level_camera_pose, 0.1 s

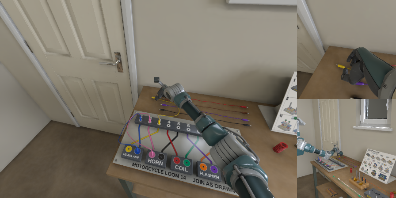R 52 549 600, -51 84 21, 37 -1 93, 12, tips 17 28 107, 17 66 108, 6 43 74, -10 40 66, -22 40 59. Base. Camera 1431, 0 69 72, 100 0 0
R513637400449584521537499593012t500500500i500500500m500500500r500500500l500500500 B500500500

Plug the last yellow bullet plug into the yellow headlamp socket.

R510642402450584521538499592012i500499501
